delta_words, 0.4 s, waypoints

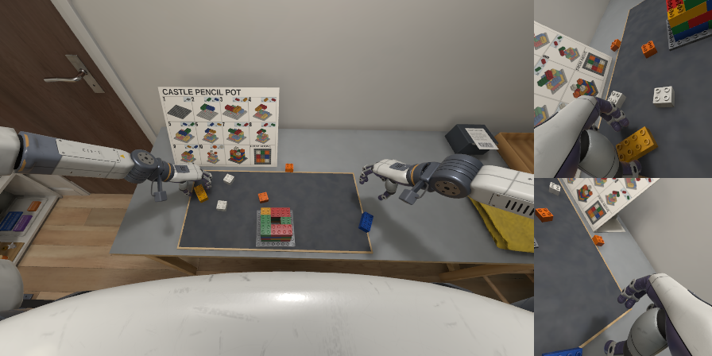R 329 557 314, 0 100 0, -51 0 86, 55, tips 14 12 125, 24 81 126, 6 82 125, -10 40 66, -22 39 59. L -247 648 360, 0 100 -1, -86 0 -51, 50, tips 15 -15 125, 24 -79 126, 7 -80 125, -10 -40 66, -21 -39 59. Base. Head -1 58. Camera 699, 0 85 53, 100 0 0

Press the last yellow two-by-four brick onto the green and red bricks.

R right 0 open 1t500500500i500500500m499500500l500500500 L right 2 down 20 tipaway 0 close 15t500493500i500509500m500508500r500500500l500500500 B500500500
